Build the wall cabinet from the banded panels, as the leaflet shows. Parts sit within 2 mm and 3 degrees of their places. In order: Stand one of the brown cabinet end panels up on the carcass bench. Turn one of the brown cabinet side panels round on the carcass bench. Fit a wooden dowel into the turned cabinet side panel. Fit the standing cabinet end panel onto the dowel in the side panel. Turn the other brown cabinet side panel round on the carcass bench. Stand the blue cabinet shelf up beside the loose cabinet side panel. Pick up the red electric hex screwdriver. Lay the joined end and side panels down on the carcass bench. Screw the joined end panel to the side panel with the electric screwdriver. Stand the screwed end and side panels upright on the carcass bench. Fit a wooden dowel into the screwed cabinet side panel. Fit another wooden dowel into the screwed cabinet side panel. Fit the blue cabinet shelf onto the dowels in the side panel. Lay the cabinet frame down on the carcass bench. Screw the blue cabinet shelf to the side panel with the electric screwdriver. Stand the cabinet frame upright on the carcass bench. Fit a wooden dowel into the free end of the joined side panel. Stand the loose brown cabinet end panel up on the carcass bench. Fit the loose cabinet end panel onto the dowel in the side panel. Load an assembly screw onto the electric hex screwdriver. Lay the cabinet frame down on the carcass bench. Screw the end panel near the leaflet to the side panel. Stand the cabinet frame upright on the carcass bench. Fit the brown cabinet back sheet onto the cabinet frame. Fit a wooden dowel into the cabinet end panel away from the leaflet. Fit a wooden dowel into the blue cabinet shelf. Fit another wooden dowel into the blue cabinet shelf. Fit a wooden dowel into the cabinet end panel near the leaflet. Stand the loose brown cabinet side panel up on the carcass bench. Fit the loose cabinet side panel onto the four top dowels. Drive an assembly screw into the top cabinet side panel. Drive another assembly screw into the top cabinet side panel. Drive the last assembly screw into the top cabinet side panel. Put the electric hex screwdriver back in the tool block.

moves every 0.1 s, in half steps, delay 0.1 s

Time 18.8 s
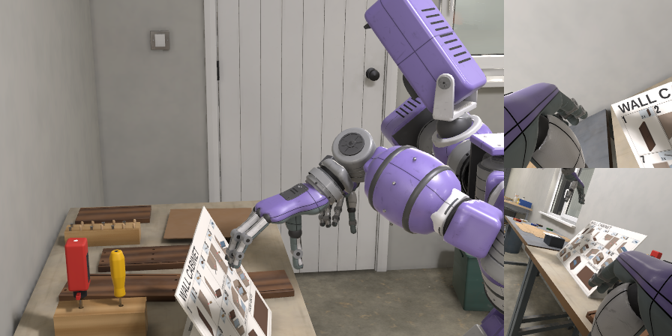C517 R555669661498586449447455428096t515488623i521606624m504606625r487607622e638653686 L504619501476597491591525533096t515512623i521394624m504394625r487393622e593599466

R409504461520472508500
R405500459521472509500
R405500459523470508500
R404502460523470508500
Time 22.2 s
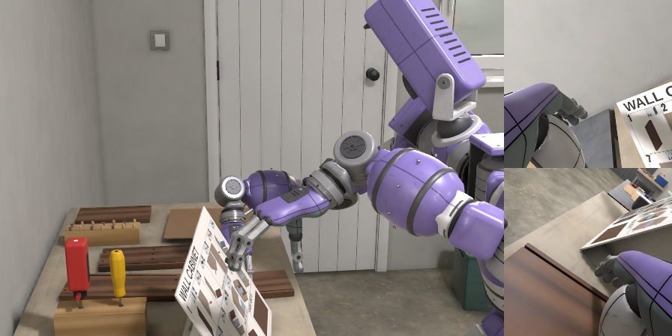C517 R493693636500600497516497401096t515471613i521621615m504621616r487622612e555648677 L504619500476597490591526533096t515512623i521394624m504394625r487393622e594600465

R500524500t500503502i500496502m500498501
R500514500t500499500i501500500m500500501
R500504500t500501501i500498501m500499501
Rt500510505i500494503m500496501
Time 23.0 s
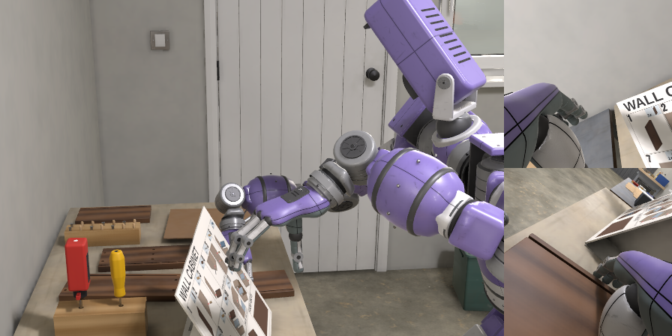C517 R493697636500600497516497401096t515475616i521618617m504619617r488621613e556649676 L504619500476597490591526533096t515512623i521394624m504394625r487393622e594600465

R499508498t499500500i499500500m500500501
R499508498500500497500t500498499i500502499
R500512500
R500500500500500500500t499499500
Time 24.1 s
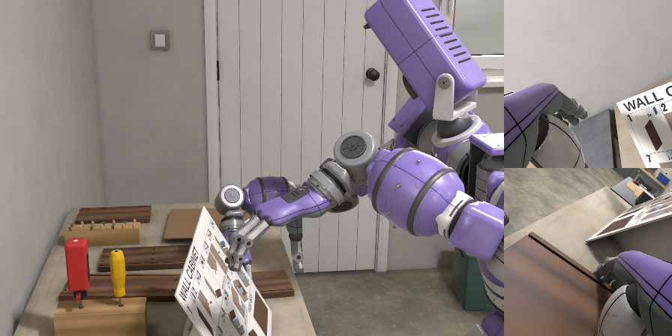C517 R492698635501600498516498401096t515475616i521618617m504619618r488619614e555650676 L504619500476597490591526533096t515512623i521394624m504394625r487393622e594600465

Rt500505503r500495503
R501502502t500505503m500493504r500495503
Rt500501500i500500499m500492503r500495503
Rt500499499m500491503r500496503
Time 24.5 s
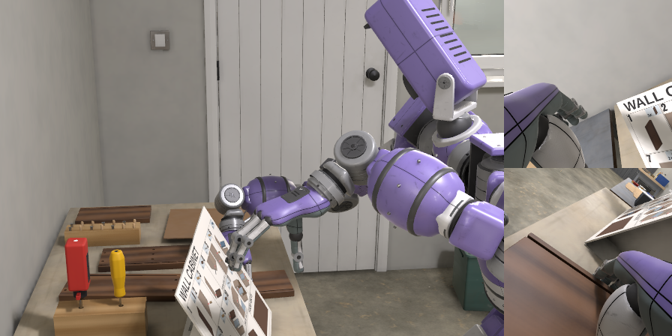C517 R492698635500600497516497401096t515477617i521614620m504616621r488614618e555649676 L505619500476597490591526533096t515512623i521394624m504394625r487393622e594600465

Rm500491503r500501500
R500506503502500499500r500501499
Ri500502499m500492503
hold
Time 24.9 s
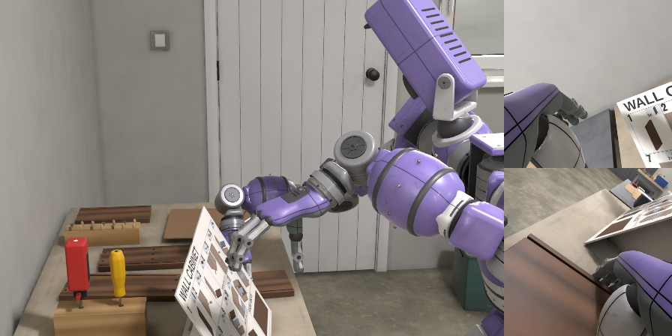C517 R492697635500600496516496401096t515476616i521614619m504614622r488613619e555649676 L505619500476597490591526533096t515512623i521394624m504394625r487393622e594600465

Rm500491503
hold
Rm500491502
Rm500490502
Rm500491502
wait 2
Rt500505502i500498501m500496501r500499500
Rt500514505i500493503m500493501r500498501
Rt501522507i499488504m500489502r500497501
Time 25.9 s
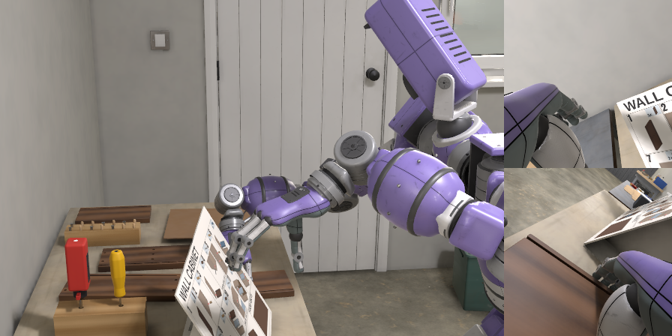C517 R492697635501600496516496401096t515477617i521616618m504613623r488613618e555649676 L505619500476597490591526533096t515512623i521394624m504394625r487393622e594600465

Rt501523506i499489503m500488502
Rt501523506i500490504m500488503r500496501
Rt500522506
Ri500489504m500487503
hold
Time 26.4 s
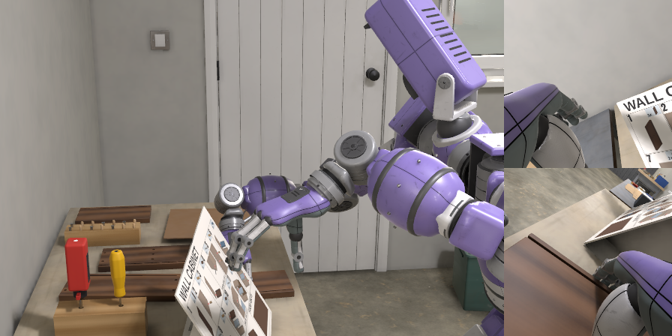C517 R492697635500600497516497401096t515482619i521613620m504612623r487612618e555649676 L505619500476597490591526533096t515512623i521394624m504394625r487393622e594600465

R501508502
R501502502
R501494502500500500500
R500488503
R498484501
R499488498t498522505m500489502
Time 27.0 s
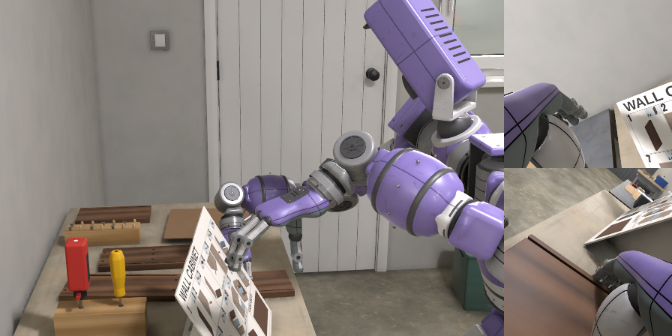C517 R492696636501600496516496401096t516481619i521612620m504611624r487612618e555649676 L504619500476597490591526533096t515512623i521394624m504394625r487393622e594600465

hold
R500494500
hold
Rt497521505m501488502
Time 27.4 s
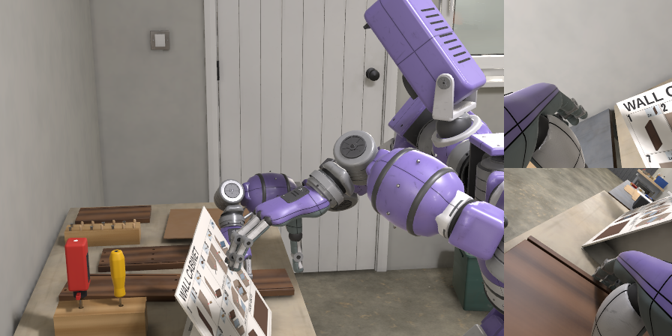C517 R492695636501600497516497401096t516482620i521612620m504611624r487612618e555649677 L504619500476597490591526533096t515512623i521394624m504394625r487393622e594600465

R500496500499500498500
R499482498
R499466498
R500452500
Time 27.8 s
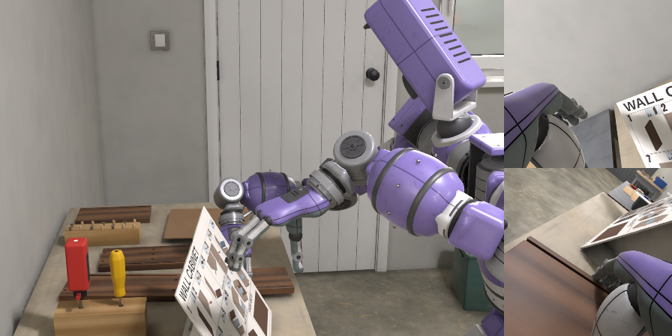C517 R492693635501600496516496401096t515481620i521612620m504611624r487612618e555648677 L504619500476597490591526533096t515512623i521394624m504394625r487393622e594600465

R498442501501502502500
R495436506504506509500
R489440512507508517500
R484456519509512523500
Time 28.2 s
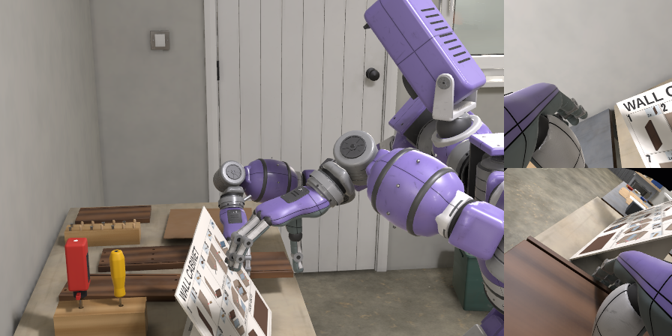C517 R491681636498600498514498401096t515481620i521612620m504611624r487612618e554645680 L504619500476597490591526533096t515512623i521394624m504394625r487393622e594600465

R481470521511516526500
R480476524514518530500
R480476524512518531500
R479476522512516531500
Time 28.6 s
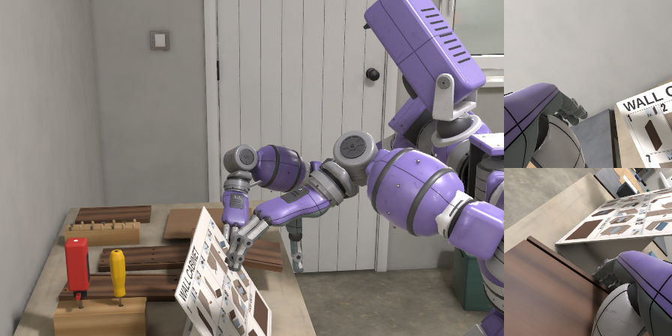C517 R487673641478597508502509400096t515481620i521612620m504611624r487612618e559643686 L504619500476597490591526533096t515512623i521394624m504394625r487393622e594600465

R479478522512516531500
R481480521512518528500
R479478522514518530500t498520504r501496502
R479478522512516531500
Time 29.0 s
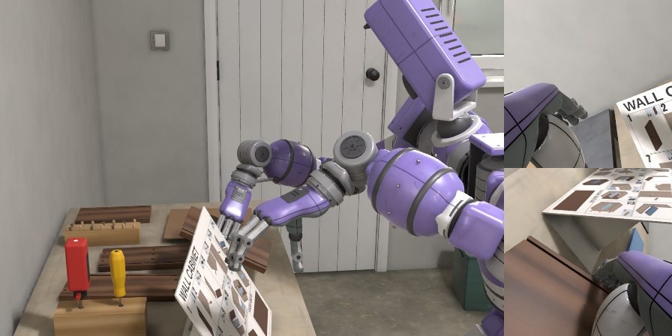C517 R481668646459589521486516402096t515481620i521612620m504611624r488612618e564643690 L504619500476597490591526533096t515512623i521394624m504394625r487393622e594600465

R479478522512516531500
R479480522514518530500t497519504r500493502
R479480522514518530500
R477480523514516530500
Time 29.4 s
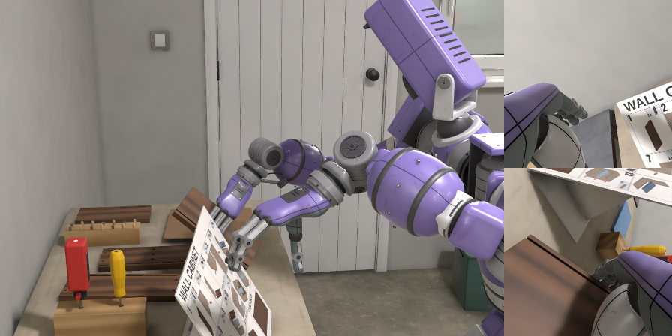C517 R476663652444575535469521407096t515482620i521613620m504612624r488612619e568643693 L504619500476597490591526533096t515512623i521394624m504394625r487393622e594600465

R479480522514516530500
R478480521512516531500
R476480522512518531500
R476480522514518530500
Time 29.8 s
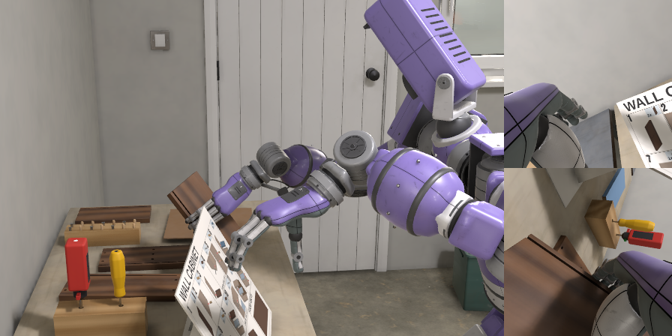C517 R470658658434556550453520414096t515482620i521612620m504612624r488612619e571646693 L504619500476597490591526533096t515512623i521394624m504394625r487393622e594600465

R476480522514518530500
R476480522514516530500
R476482522514516530500
R475482523514518530500
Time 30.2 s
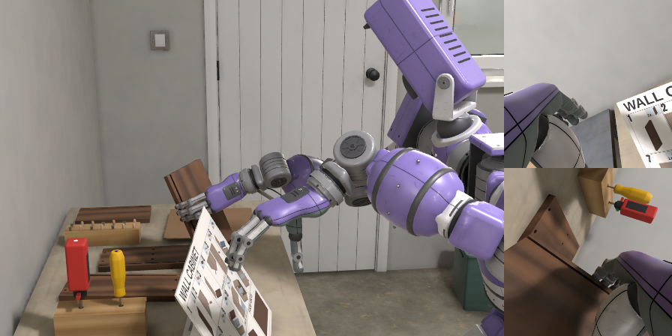C517 R465653663431535563437515424096t516482620i521613620m504612624r488612619e572652689 L504619500476597490591526533096t515512623i521394624m504394625r487393622e594600465

R475480523515518531500
R475480523514516530500
R476482522512516528500
R481484518511514522500
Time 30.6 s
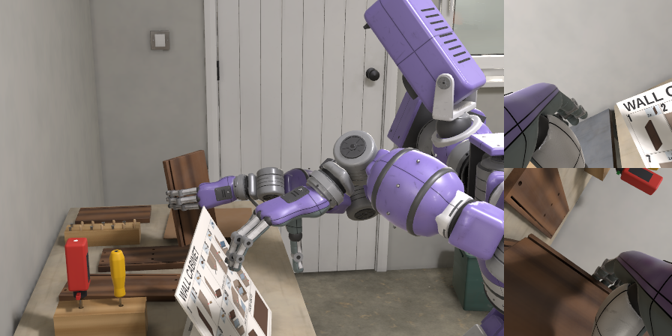C517 R459649669435513575425506434096t516482620i521613620m504612624r488612619e571658681 L504619500476597490591526533096t515512623i521394624m504394625r487393622e594600465

R486490512509510516500t495518504
R493494505504504509500
hold
hold
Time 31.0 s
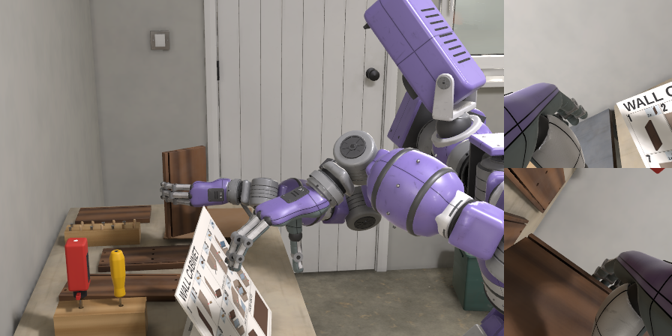C517 R456646672440501580420500440096t516482620i521612620m505612624r488612619e570662675 L504619500476597490591526533096t515512623i521394624m504394625r487393622e594600465

hold
hold
B500498501
B500495503
B500493505
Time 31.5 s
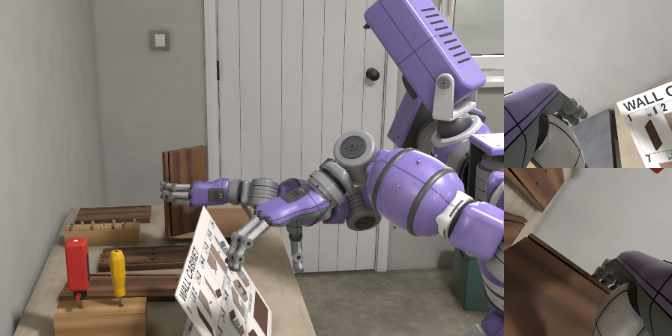C517 R456646672439501580420500439096t516482620i521612620m505611624r488611619e570662675 L505619500476597490591526533096t515512623i521394624m504394625r487393622e594600466

B500492506
B500490507
B499488508
B499485509
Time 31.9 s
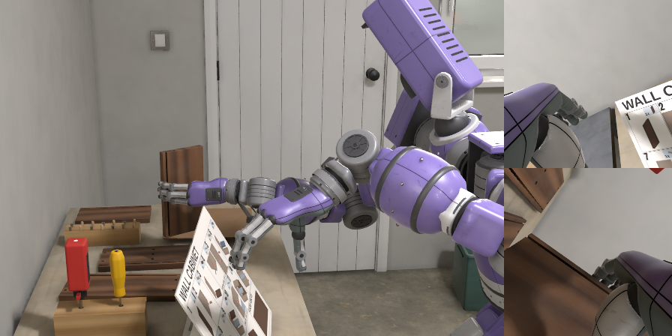C517 R454646672438501578422500438096t516482620i521612620m505611624r488611619e569662678 L506619502476597490590526535096t515512623i521394624m504394625r487393622e596600469

R501498502 B500483511
B500482513
Rt494518504i501488504 B500480514
B499478515
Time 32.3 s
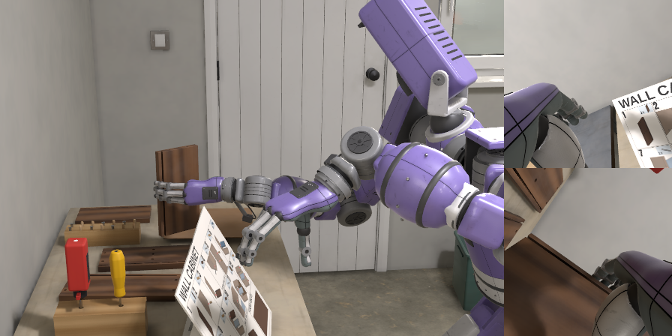C517 R450646674435501576424500435096t515482620i521612620m505611624r488611619e565662683 L509619505476597489589526538096t515512623i521394624m504394625r487393622e600600475

B499476515
B499475516
B500474518
B500472519
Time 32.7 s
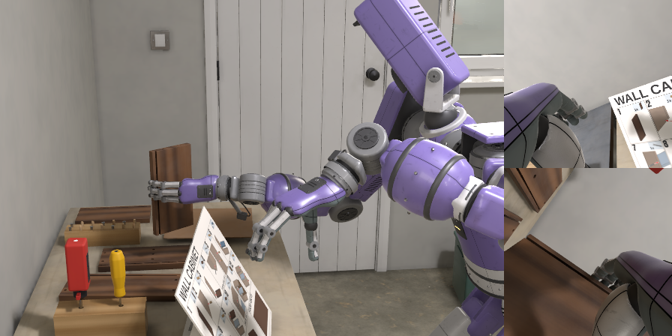C517 R446646676431501573427500431096t514481619i522612620m505611624r488612619e560662691 L512619511477597488587526542096t515512623i521394624m504394625r487393622e605600484

B500469521
Rt496518504i499489503 B500469521
B499468522
B499467522
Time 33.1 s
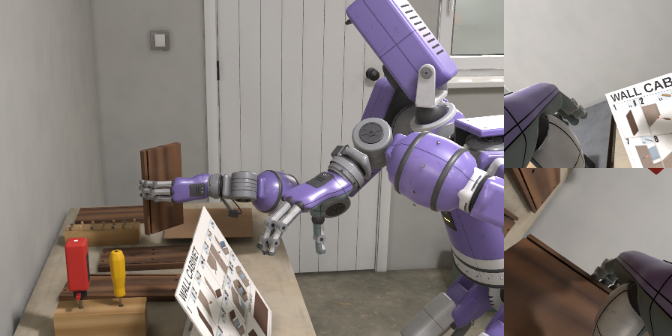C517 R440646678427501568432500427096t514481619i522612620m505611624r488612619e553662699 L517619517478597486584526548096t515512623i521394624m504394625r487393622e611600496

B500465523
B500463524
Rt497517504r500493502 B500463525
B500463526
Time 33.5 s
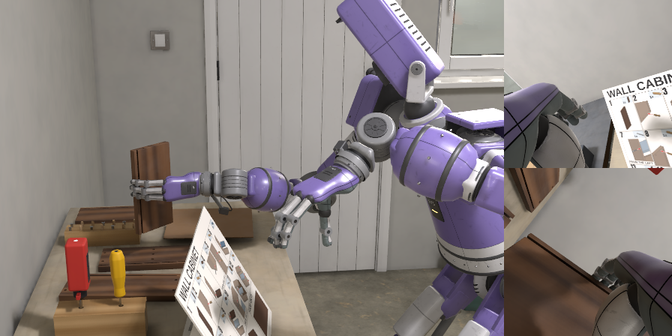C517 R432646680422501563437500422096t514481619i522612620m505611624r488611619e544662709 L521619525479597485580526554096t515512623i521394624m504394625r487393622e616600511

B499462526
B499461526
B500460526
B500461526
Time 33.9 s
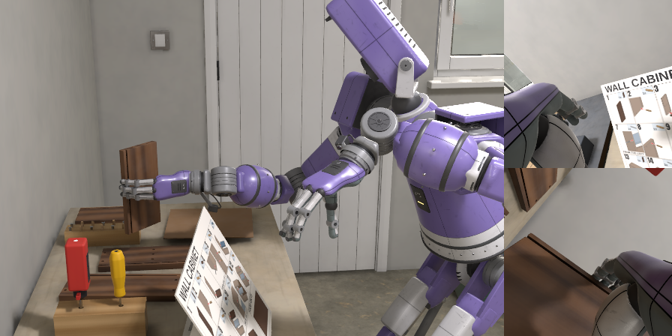C517 R425646681417501556444500417096t515481619i522612620m505611624r488611619e533662719 L525619533480597483575526560096t515512623i521394624m504394625r487393622e621600527

B500460527
B500460527
B499460527
B499460527
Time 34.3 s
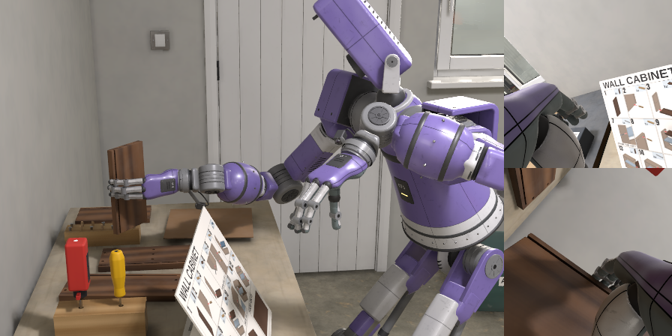C517 R416646681413501549451500413096t515481619i522612620m505611624r488611619e521662728 L528619543481597482570526566096t515512623i521394624m504394625r487393622e624600544

B500460527
B500461526
B500461526
B500461526
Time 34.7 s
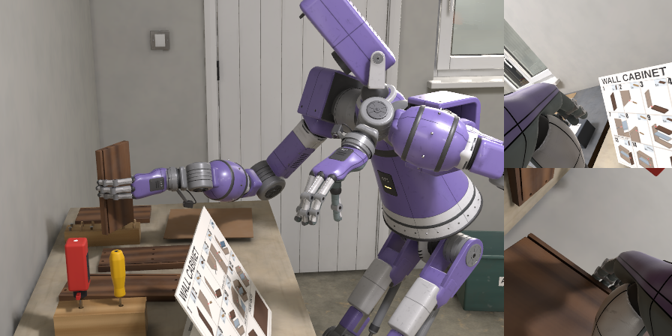C517 R408646681409501542458500409096t515481619i522612620m505611624r488611619e509662737 L531619552483597480565526572096t515512623i521394624m504394625r487393622e627600562

B499463525
B499463525
B500464524
Rt497516504m499488502 B500465524
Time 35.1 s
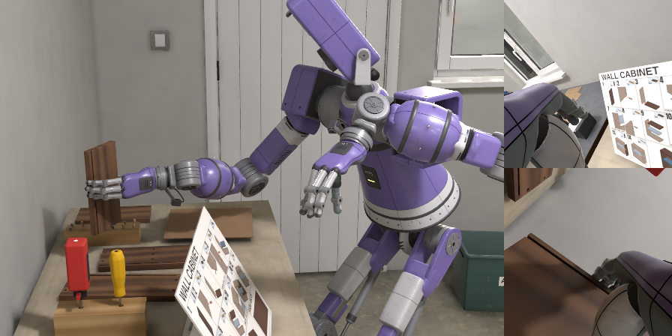C517 R400646680406501535465500406096t515481619i522612620m505611624r488611619e496662744 L533619562485597479559526577096t515512623i521394624m504394625r487393622e628600579

B500466523
B499467522
B499468522
B500469521
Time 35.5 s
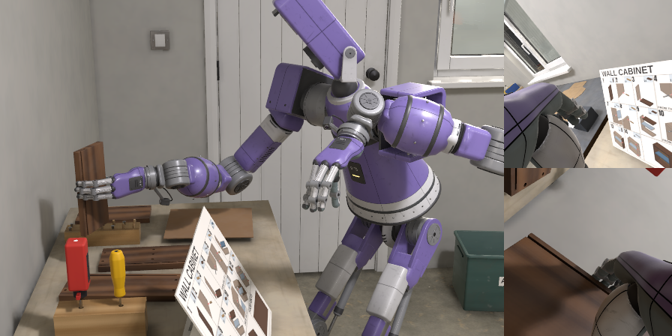C517 R393646679404501528472500404096t516481619i521612620m504611624r488611619e484662749 L534619570486597478553526580096t515512623i521394624m504394625r487393622e627600594

B500471520
B500472518
B499474517
B499476516
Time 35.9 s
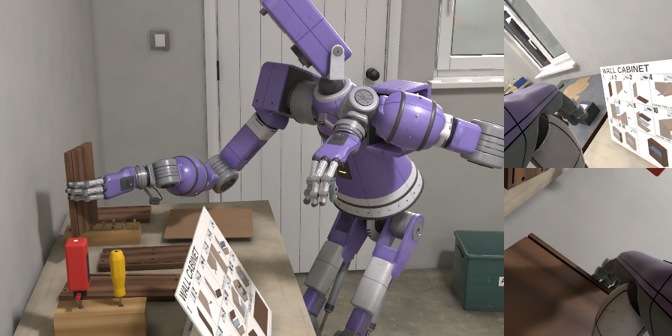C517 R387646678403501522478500403096t516481619i521612620m504611624r488611619e474662753 L534619577488597477548526584096t515512623i521394624m504394625r487393622e626600607

B500477516
B500479514
B500481513
B499483512
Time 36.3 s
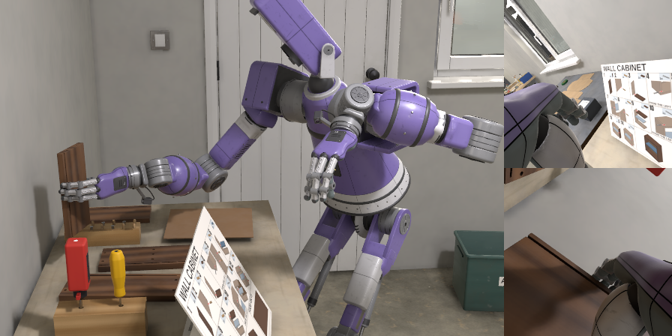C517 R382646676402501518482500402096t516481619i521612620m504611624r488611619e465662756 L534619583489597476544526586096t515512623i521394624m504394625r487393622e624600617

B499485511
B500487509
B500489507
Rt495516504i500489504m500488502 B500490506
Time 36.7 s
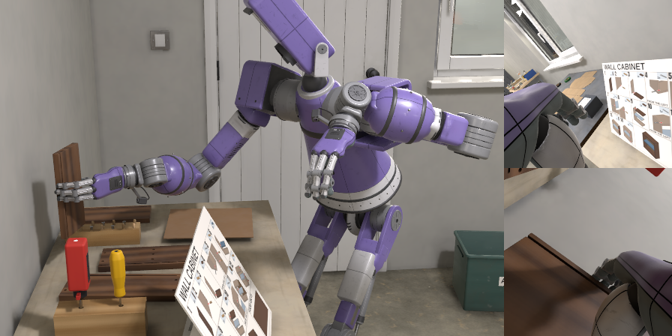C517 R380646675401501515485500401096t516481619i521612620m504611624r488611619e460662758 L534619587489597476542526587096t515512623i521394624m504394625r487393622e623600624

B500492505
B500495504
B500497502
hold
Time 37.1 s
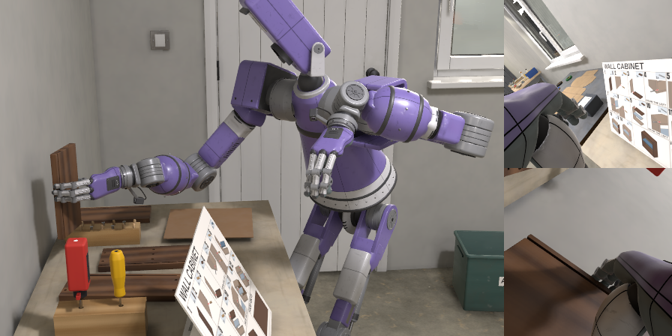C517 R378646675401501513487500401096t515481619i521612620m504611624r488611619e457662758 L534619588490597476540526588096t515512623i521394624m504394625r487393622e622600627

hold
hold
R502516498
R503536496
R503554496
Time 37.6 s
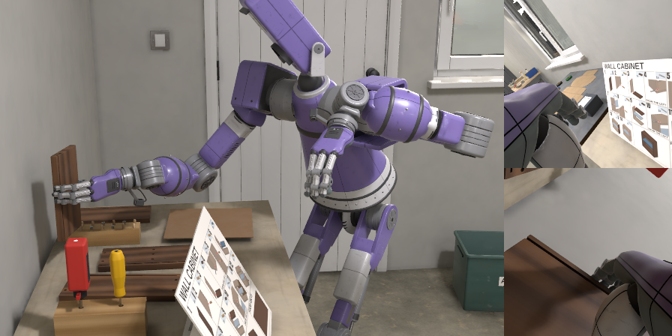C517 R378648674401501513487500401096t515480619i521612620m504611624r488611619e457662758 L534619588490597476541526588096t515512623i521394624m504394625r487393622e622600628

R500564498502500502500
R503564496
R502556498
R500542500
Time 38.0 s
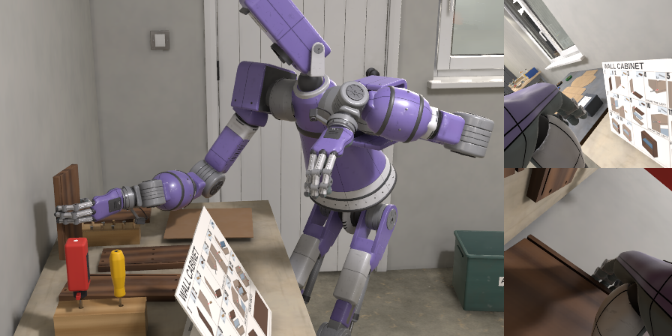C517 R379662674401500513487500401096t515480619i522612620m504611624r488611619e463667757 L534619588490597476541526588096t515512623i521394624m504394625r487393622e622600628

R500530500
R500516500
hold
hold
